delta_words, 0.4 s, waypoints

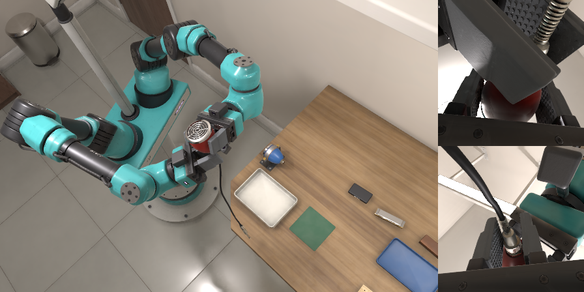R -142 797 410, 93 -31 21, -18 13 98, 24. L -161 734 412, -54 -33 -78, 84 -22 -49, 60. Camera 1396, -14 87 47, 99 16 0

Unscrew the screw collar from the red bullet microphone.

R down 1 away 2 tipnear 8 ccw 38 tipleft 4 L right 0 close 10
